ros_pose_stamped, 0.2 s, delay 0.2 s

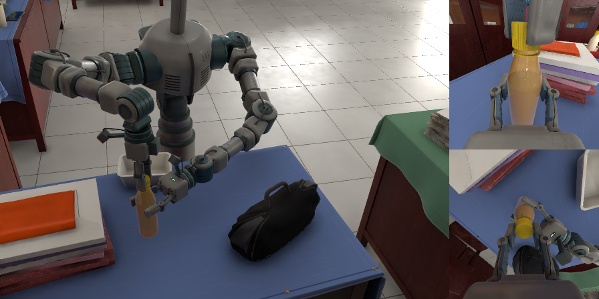R 570 -337 192, 2 1 -100, -78 62 -1, 32. L 573 -350 104, 27 -96 -5, -96 -27 -1, 52. Base. Camera 1418 -605 922, -70 42 -59, 49 87 3
right_pose: {position: {x: 0.5695, y: -0.3371, z: 0.1916}, orientation: {x: -0.436, y: 0.900, z: 0.000, w: 0.010}}
right_gripper: {position: 0.0320}
left_pose: {position: {x: 0.5726, y: -0.3498, z: 0.1041}, orientation: {x: 0.576, y: -0.440, z: 0.552, w: 0.413}}
left_gripper: {position: 0.0515}
base: {forward: 0.0000, left: 0.0000, turn_left: 0.000}

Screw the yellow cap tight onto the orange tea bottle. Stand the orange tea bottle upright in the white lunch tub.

right_pose: {position: {x: 0.5693, y: -0.3401, z: 0.1895}, orientation: {x: -0.004, y: 1.000, z: 0.003, w: 0.001}}
right_gripper: {position: 0.0225}
left_pose: {position: {x: 0.5728, y: -0.3497, z: 0.1030}, orientation: {x: 0.576, y: -0.441, z: 0.552, w: 0.412}}
left_gripper: {position: 0.0417}
base: {forward: 0.0001, left: 0.0000, turn_left: 0.000}
